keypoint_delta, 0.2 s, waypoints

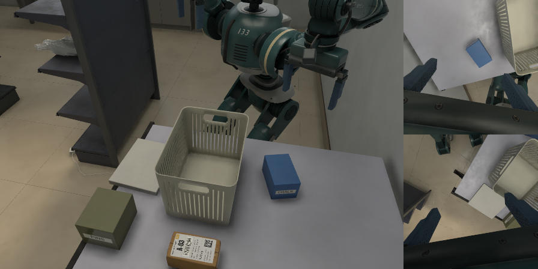R -42 352 974, 0 100 0, 53 0 -85, 110. L 252 396 591, 3 100 -2, -71 4 70, 110. Camera 1567, -1 66 75, 100 1 0

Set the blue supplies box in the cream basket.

R500500500500500500500500500 L536537490490503480523497520
